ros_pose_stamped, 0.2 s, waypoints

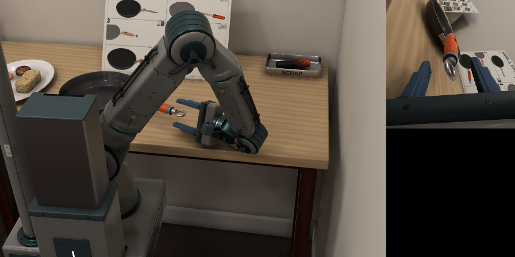R 266 -161 922, 46 89 -2, 32 -15 93, 57. Base. Camera -997 -391 1723, 82 13 -55, 13 -99 -3
pose: {position: {x: 0.2663, y: -0.1609, z: 0.9224}, orientation: {x: 0.291, y: 0.652, z: 0.699, w: 0.040}}
gripper: {position: 0.0568}
base: {forward: 0.0000, left: 0.0000, turn_left: 0.000}

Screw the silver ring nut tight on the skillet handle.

pose: {position: {x: 0.2663, y: -0.1613, z: 0.9222}, orientation: {x: 0.217, y: 0.679, z: 0.691, w: 0.116}}
gripper: {position: 0.0211}
